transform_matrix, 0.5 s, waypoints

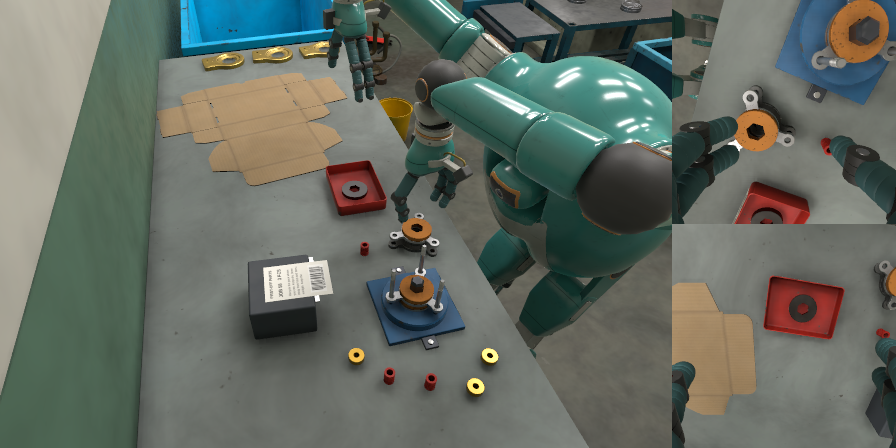R 400 -258 272, 0 0 -100, 0 100 0, 126, tips 0 -75 146, 12 74 147, -12 74 147. L 382 16 143, 1 1 -100, 99 16 1, 66, tips 0 42 145, 12 -41 147, -12 -41 147. Base. Camera 778 530 715, -29 -66 -70, -91 42 -1
right matrix: -1.000 0.001 0.000 0.400 0.001 1.000 0.000 -0.258 0.000 0.000 -1.000 0.272; gripper: 0.126; thumb: 0.000 -0.075 0.146; index: 0.012 0.074 0.147; middle: -0.012 0.074 0.147
left matrix: -0.156 0.988 0.008 0.382 0.988 0.155 0.005 0.016 0.004 0.009 -1.000 0.143; gripper: 0.066; thumb: 0.000 0.042 0.145; index: 0.012 -0.041 0.147; middle: -0.012 -0.041 0.147
base: 0.000 0.000 0.000

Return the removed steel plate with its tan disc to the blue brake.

right matrix: -1.000 0.001 0.000 0.400 0.001 1.000 0.000 -0.259 0.000 0.000 -1.000 0.272
left matrix: -0.147 0.989 0.012 0.358 0.989 0.147 -0.006 -0.024 -0.007 0.011 -1.000 0.075; gripper: 0.067; thumb: 0.000 0.043 0.145; index: 0.012 -0.042 0.147
